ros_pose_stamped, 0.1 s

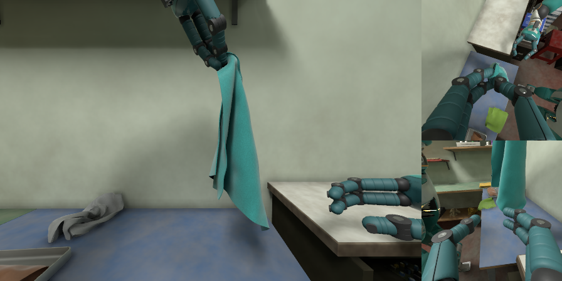R 395 -196 1008, 8 98 -18, 100 -8 1, 40, tips 0 -29 146, 12 28 147, -12 28 147. L 468 -17 1240, 26 -50 -83, -94 -31 -11, 0, tips 0 2 145, 12 -4 147, -12 2 145. Base. Head 0 3. Camera 199 0 1112, 100 0 -5, 0 -100 0
right_pose: {position: {x: 0.3950, y: -0.1958, z: 1.0076}, orientation: {x: -0.562, y: -0.524, z: -0.473, w: 0.431}}
right_gripper: {position: 0.0397}
right_thumb: {thumb_x: 0.0000, thumb_y: -0.0291, thumb_z: 0.1456}
right_index: {index_x: 0.0115, index_y: 0.0276, index_z: 0.1468}
right_middle: {middle_x: -0.0115, middle_y: 0.0279, middle_z: 0.1467}
left_pose: {position: {x: 0.4675, y: -0.0168, z: 1.2404}, orientation: {x: 0.766, y: -0.571, z: 0.266, w: 0.127}}
left_gripper: {position: 0.0000}
left_thumb: {thumb_x: 0.0000, thumb_y: 0.0016, thumb_z: 0.1448}
left_index: {index_x: 0.0115, index_y: -0.0039, index_z: 0.1473}
left_middle: {middle_x: -0.0115, middle_y: 0.0019, middle_z: 0.1450}
base: {forward: 0.0000, left: 0.0000, turn_left: 0.000}
head: {pan: 0.000, tilt: 0.052}

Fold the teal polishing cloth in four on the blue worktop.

right_pose: {position: {x: 0.3948, y: -0.1956, z: 1.0075}, orientation: {x: -0.562, y: -0.524, z: -0.473, w: 0.431}}
right_gripper: {position: 0.0398}
right_thumb: {thumb_x: 0.0000, thumb_y: -0.0292, thumb_z: 0.1456}
right_index: {index_x: 0.0115, index_y: 0.0277, index_z: 0.1467}
right_middle: {middle_x: -0.0115, middle_y: 0.0277, middle_z: 0.1467}
left_pose: {position: {x: 0.4675, y: -0.0168, z: 1.2405}, orientation: {x: 0.766, y: -0.571, z: 0.266, w: 0.128}}
left_thumb: {thumb_x: 0.0000, thumb_y: -0.0183, thumb_z: 0.1329}
left_index: {index_x: 0.0115, index_y: 0.0148, index_z: 0.1373}
left_middle: {middle_x: -0.0115, middle_y: 0.0141, middle_z: 0.1376}
base: {forward: 0.0001, left: 0.0002, turn_left: 0.001}
head: {pan: 0.000, tilt: 0.054}
